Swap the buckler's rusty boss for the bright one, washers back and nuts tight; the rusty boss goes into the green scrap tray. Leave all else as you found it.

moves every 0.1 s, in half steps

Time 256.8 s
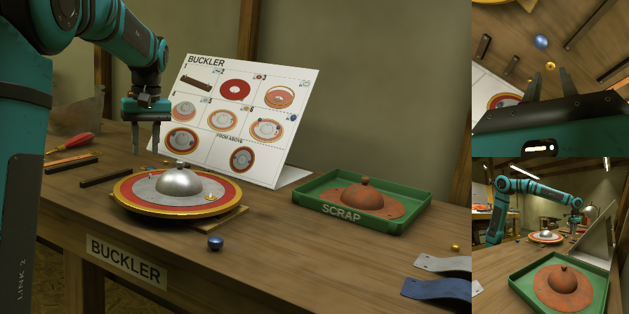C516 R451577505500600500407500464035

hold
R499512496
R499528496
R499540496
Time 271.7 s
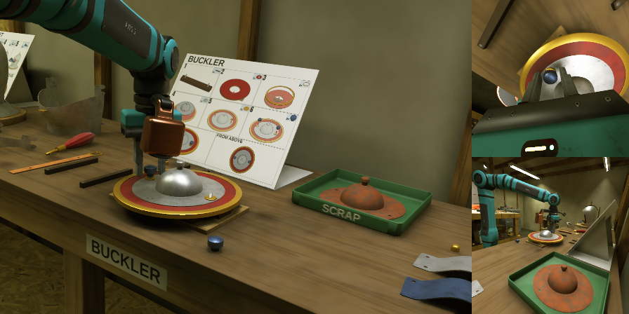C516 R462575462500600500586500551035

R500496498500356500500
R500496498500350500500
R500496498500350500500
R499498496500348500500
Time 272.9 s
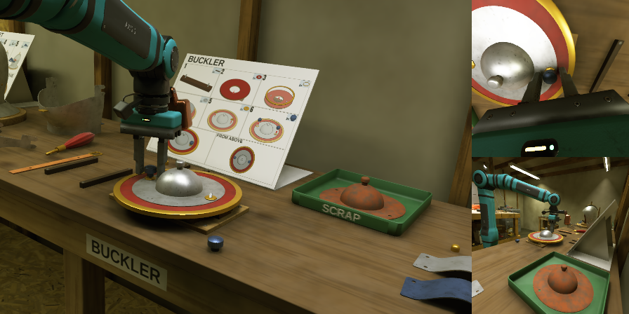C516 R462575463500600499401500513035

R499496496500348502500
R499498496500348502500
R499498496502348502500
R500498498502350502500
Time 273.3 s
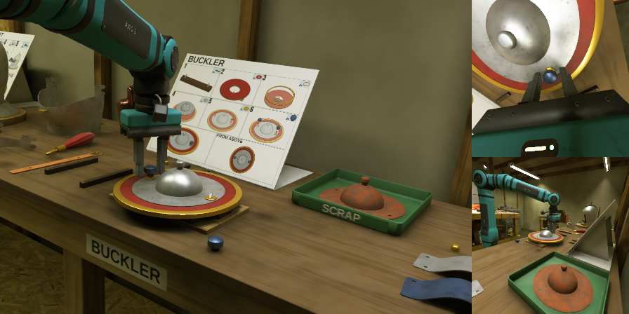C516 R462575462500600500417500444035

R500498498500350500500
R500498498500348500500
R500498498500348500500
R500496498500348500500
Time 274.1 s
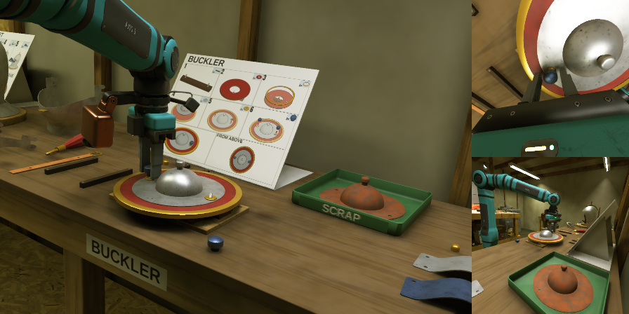C516 R462575462500600500570500428035

R500498498500434500465
R500498498500470500500
R499498496500498500500
R499496496500544500500
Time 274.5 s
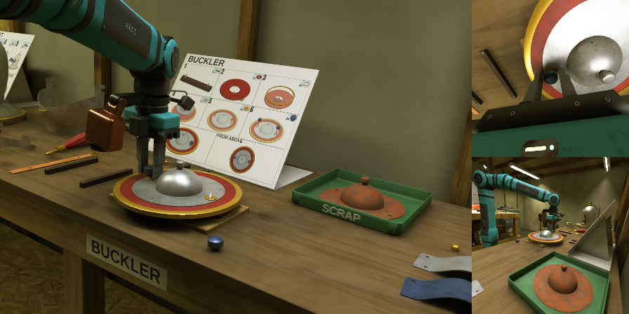C516 R462576462500600500581500442024

R499496496500592500500
R500496498500628500500
R500496498500646500500
R500496498500650500500
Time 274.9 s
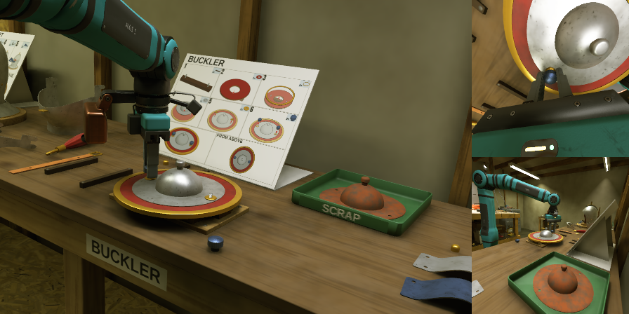C516 R462576462500600500529500404023

R500496498500652500500
R500496498500652500500
R500496498500652500500
R500496498500652500500
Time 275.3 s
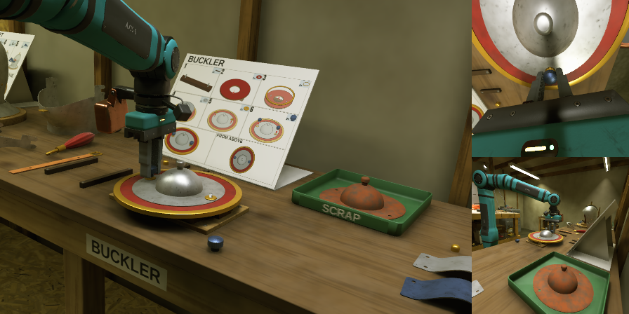C516 R462576462500600500448500414023

R499496496500652500500
R499496496500654500500
R499496496500654500500
R499496496500654500500
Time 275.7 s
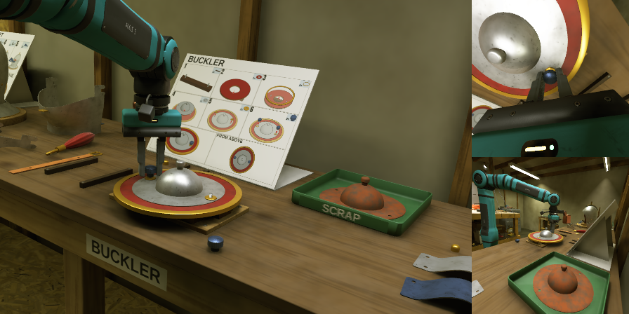C516 R462576462500600500402500481023

R500496498500652500500
R500496498500652500500
R500496498500652500500
R500496498500652500500
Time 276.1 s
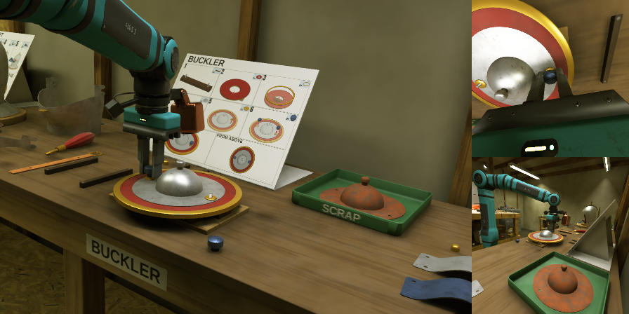C516 R462576462500600500420500560023

R500496498500652500500
R500496498500652500500
R500496498500654500500
R500496498500654500500
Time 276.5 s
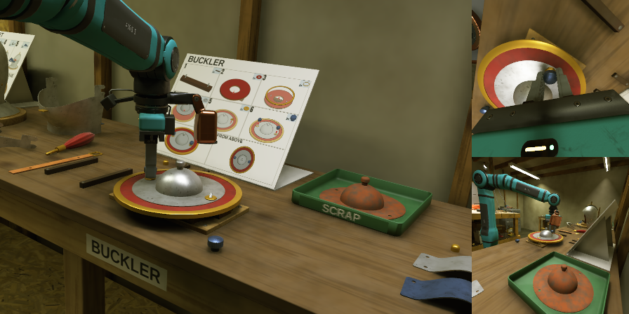C516 R462576462500600500481500598023

R500496498500654500500
R500496498500652500500
R500496498500652500500
R500496498500652500500
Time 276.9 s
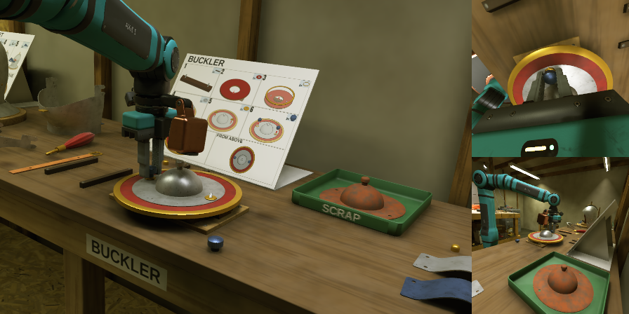C516 R462576462500600500568500573023

R500496498500646500500
R500494498500606500500
R500494498500562500500
hold
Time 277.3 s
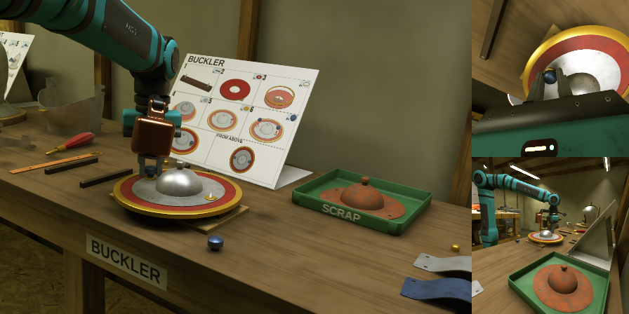C516 R462576462500600500597500526023

hold
hold
hold
R500494498500498500512
R500494498500490500500
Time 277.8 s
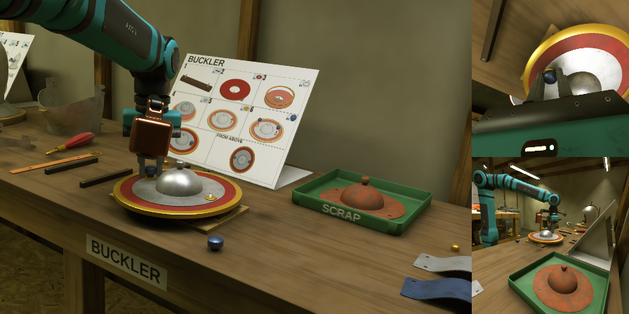C516 R462576462500600500597500524023

R500494498502452500500
R499498496502408500500
R499498496502372500500
R499498496500356500500
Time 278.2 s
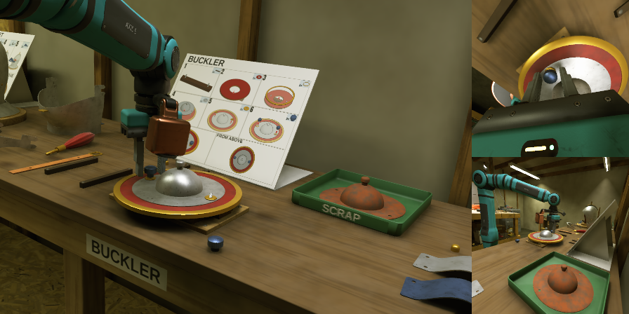C516 R462575462500600500581500559035

R500498498500350500500
R500498498500348500500
R500498498502348500500
R499498496502348500500
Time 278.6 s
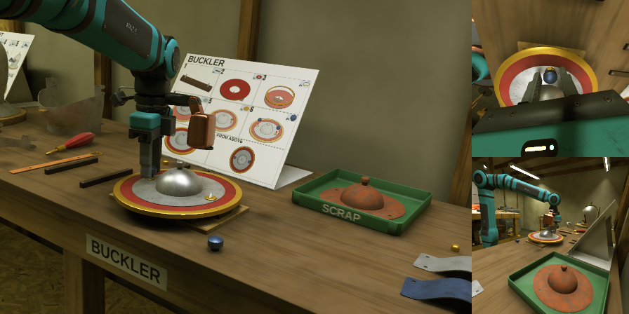C516 R462575463499600499512501599035

R499498496502350500500
R500498498502348500500
R500498498502348500500
R500498498502348500500
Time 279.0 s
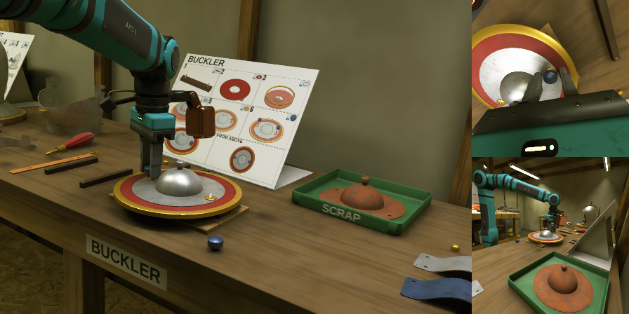C516 R462576462500600500434500576035

R499496496502348500500
R499496496500350500500
R500496498500350500500
R500498498500350500500
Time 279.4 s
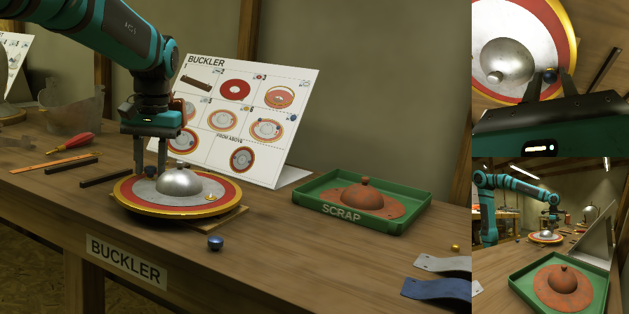C516 R462575462500600500401500513035

R500498498500348502500
R500498498500348502500
R500498498500348502500
R500498498500348500500
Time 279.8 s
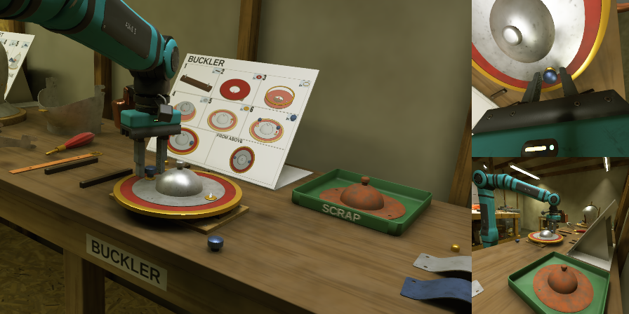C516 R462575462500600500423500436035

R500498498502348500500
R500496498500348500500
R500496498500348500500
R500496498500348500500
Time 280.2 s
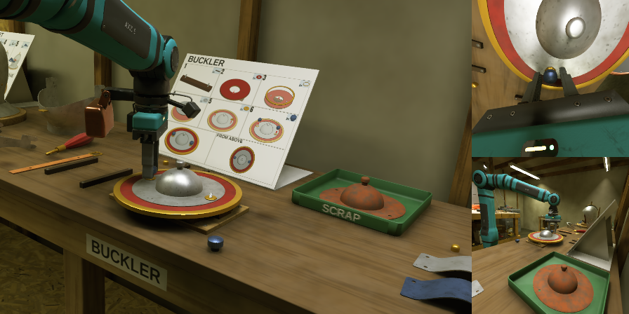C516 R462575462500600500507500400035

R500498498500348500500
R499498496500356500500
R499498496500392500500
R499498496500434500465
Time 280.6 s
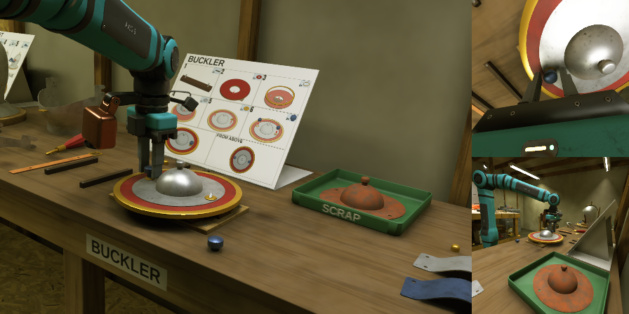C516 R462575462500600500570500429035

R500498498500470500500
R500498498500498500500
R500498498500544500500
R500498498500592500500
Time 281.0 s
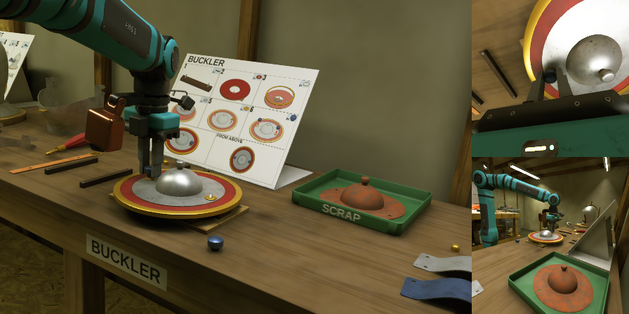C516 R462575462500600500580500439023

R500498498500628500500
R500498498500646500500
R500498498500650500500
R500498498500652500500
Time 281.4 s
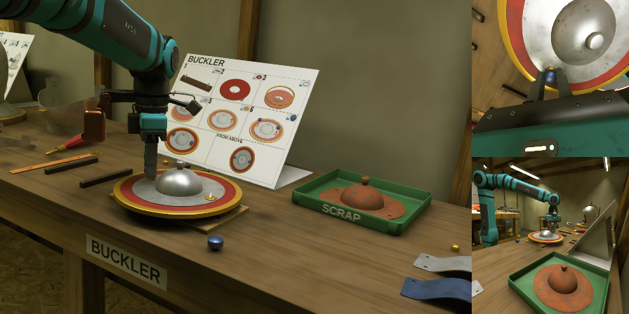C516 R462575462500600500519500402023

R500498498500652500500
R500498498500652500500
R499496496500652500500
R499496496500652500500
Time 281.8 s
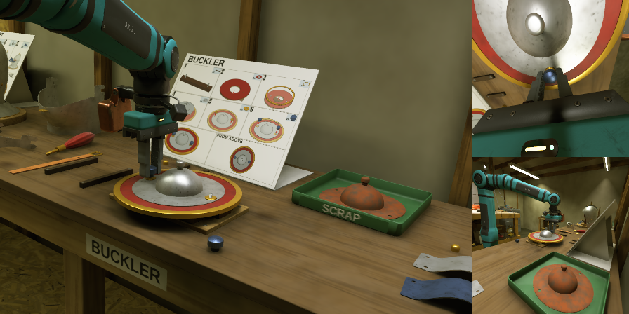C516 R462575463500600500440500420023

R499496496500654500500
R499496496500654500500
R499496496500654500500
R499496496500652500500
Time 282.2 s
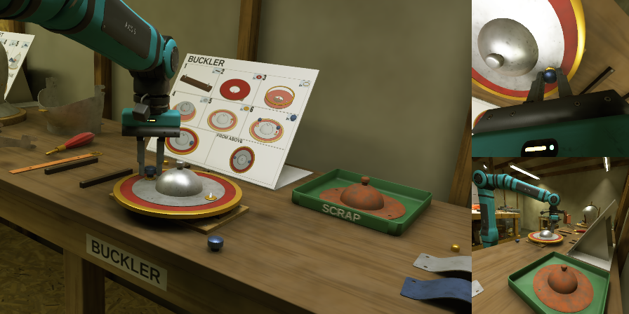C516 R462576462500600500400500492023

R499496496500652500500
R500496498500652500500
R500496498500652500500
R500496498500652500500
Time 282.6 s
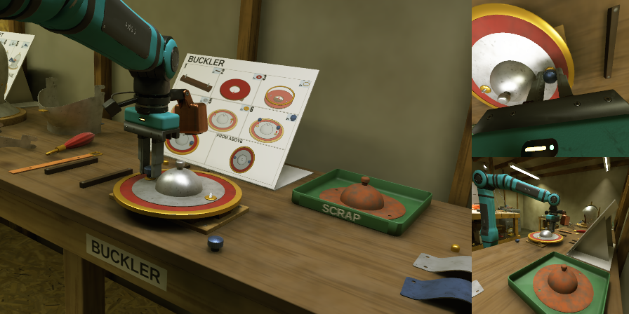C516 R462576462500600499427500568023

R500496498500652500500
R500496498500654500500
R500496498500654500500
R500496498500654500500
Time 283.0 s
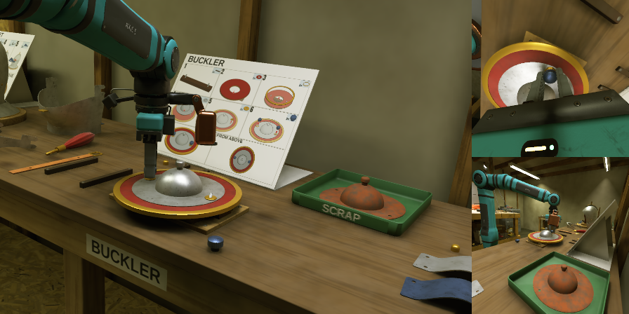C516 R462576462500600500502500600023

R498496498500652500500
R498496498500652500500
R498496498500652500500
R500496498500644500500
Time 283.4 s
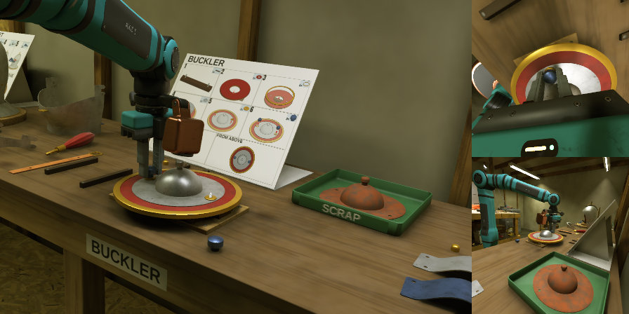C516 R462576462500600500568500573023

R500496500500606500500
R500496500500562500500
hold
hold
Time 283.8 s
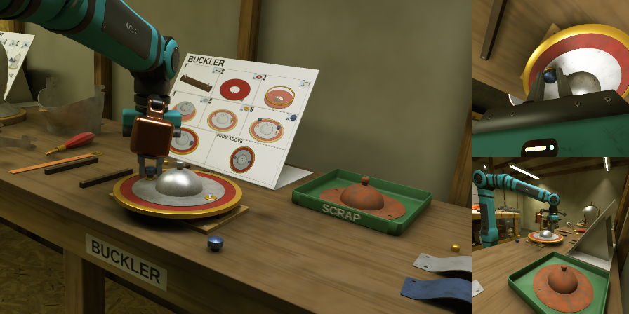C516 R462576462499600500596501526023

hold
hold
R500496500502498500512
R500496500502490500500
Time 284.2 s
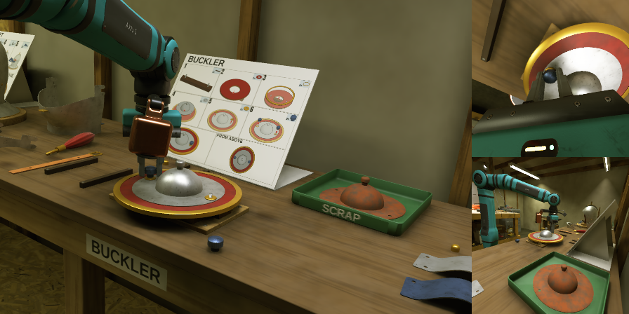C516 R462576462499600499597501524023

R500496498502450500500
R499496496500406500500
R499498496500372500500
R500498498500356500500
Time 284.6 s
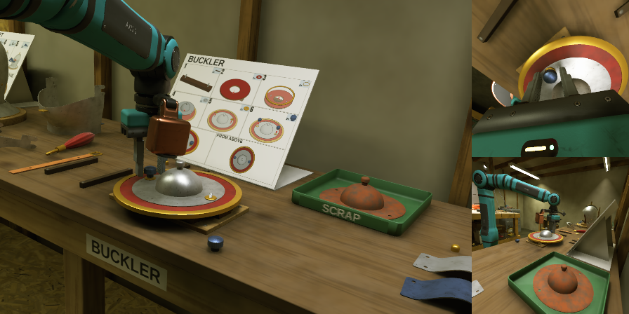C516 R462575462499600500586501551035

R500498498502350500500
R500498498502348500500
R499496496502348500500
R499498496502348500500
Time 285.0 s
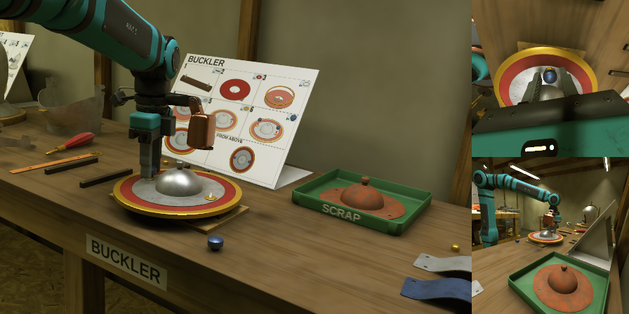C516 R462575462499600500522501598035

R500498498502350500500
R500498498502350500500
R500496498502348500500
R499496496502348500500
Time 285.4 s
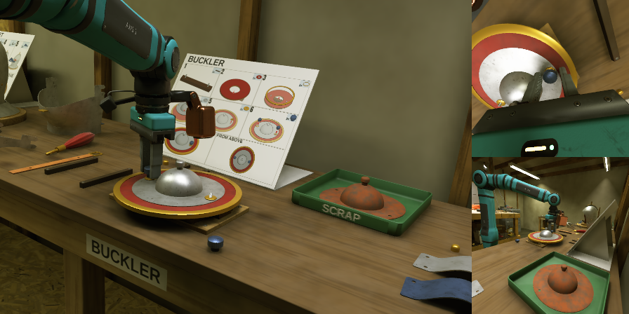C516 R462576463499600500443500582035

R499496496502348500500
R499498496502348500500
R500498498500348500500
R500498498500348500500
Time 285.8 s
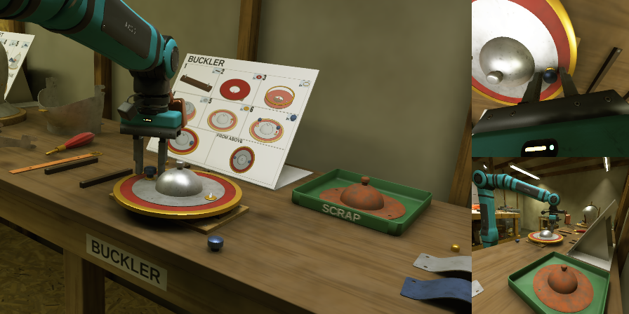C516 R462575462500600500401500513035

R500498498500350500500
R500498498500350500500
R500496498500348502500
R500496498500348502500
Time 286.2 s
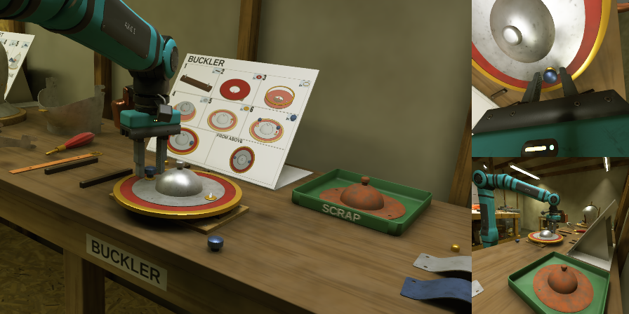C516 R462575462500600500431500428035

R500498498500348502500
R500498498500348500500
R500498498500348500500
R500498498500348500500
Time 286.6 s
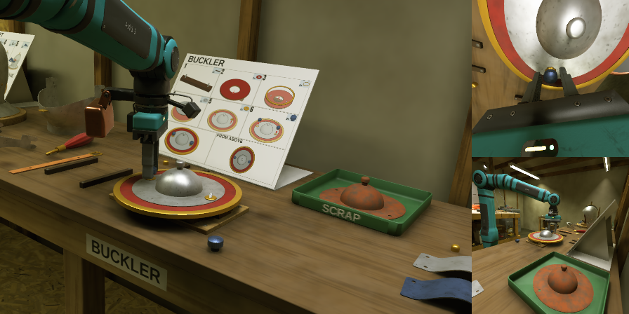C516 R462575462500600500507500400035

R500498498500350500500
R500498498500356500500
R499496496500392500500
R499496496500432500465
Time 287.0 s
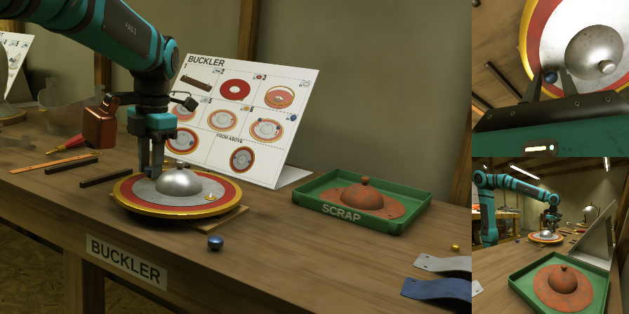C516 R462576462500600500575500434035

hold
R500498498500498500500
R500498498500546500500
R500498498500592500500
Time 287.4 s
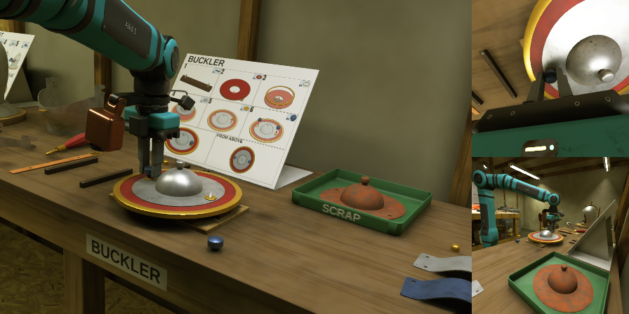C516 R462575462500600500582500442023

R500498498500628500500
R500498498500644500500
R500498498500650500500
R500498498500652500500
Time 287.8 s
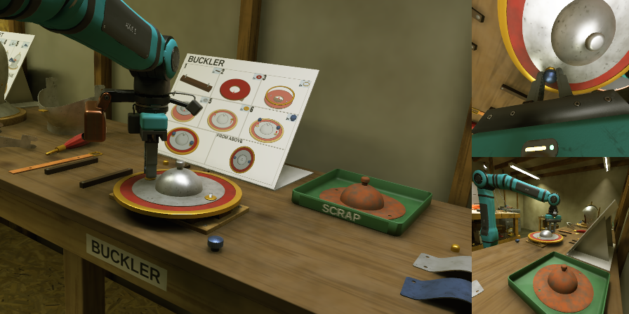C516 R462575462500600500519500402023

R500498498500652500500
R500498498500652500500
R500498498500652500500
R500498498500654500500
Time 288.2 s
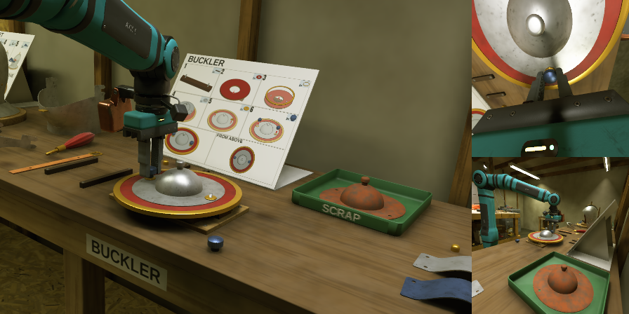C516 R462575462500600500440499420023

R500498498500654500500
R500498498500654500500
R500498498500652500500
R500498498500652500500
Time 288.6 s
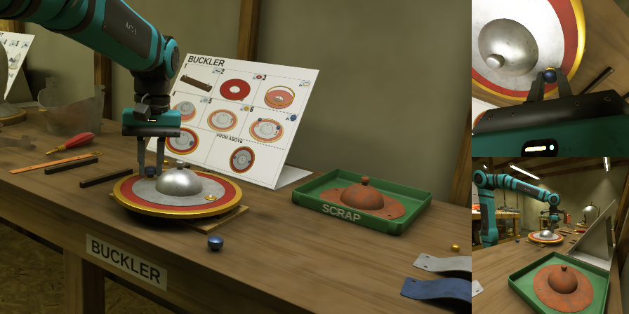C516 R462575462500600499400500491023

R500498498500652500500
R500498498500652500500
R500498498500652500500
R500498498500654500500
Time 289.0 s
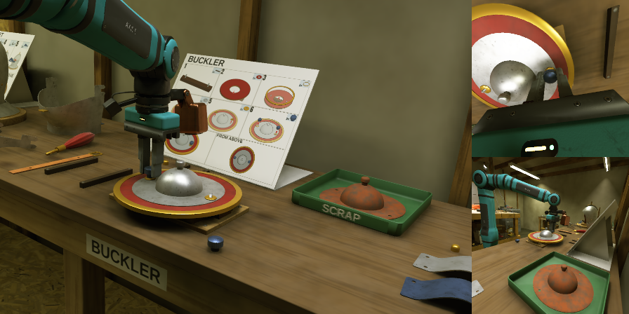C516 R462575462500600499426500568023

R500496498500654500500
R500496498500654500500
R500496498500652500500
R500496498500652500500
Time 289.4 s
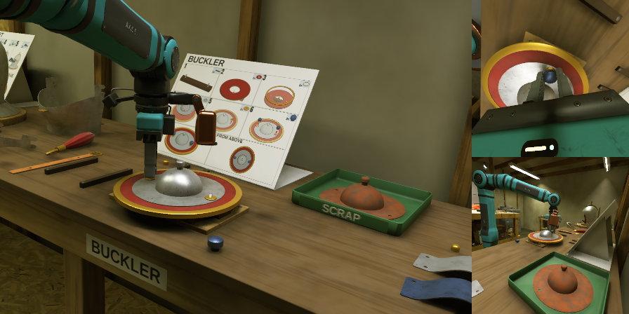C516 R462576462500600500502500600023

R500496498500652500500
R500496498500652500500
R500496498500652500500
R500496498500646500500
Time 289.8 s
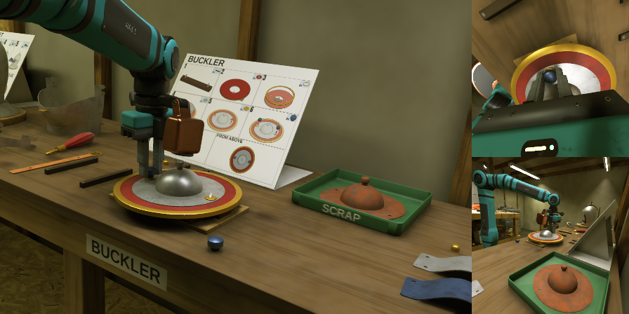C516 R462576462500600500575500566023

R500496498500606500500
R500496498500562500500
hold
hold
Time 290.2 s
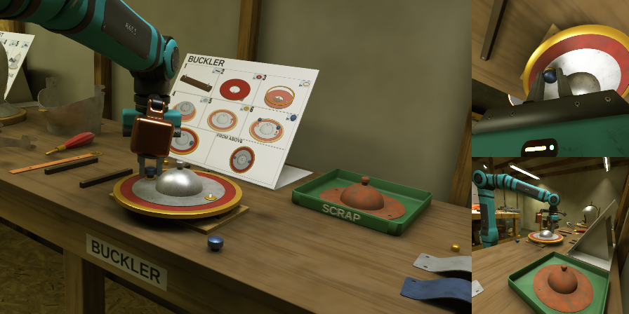C516 R462576462500600500597500525023

hold
hold
R500496498500498500512
R500496498500490500500
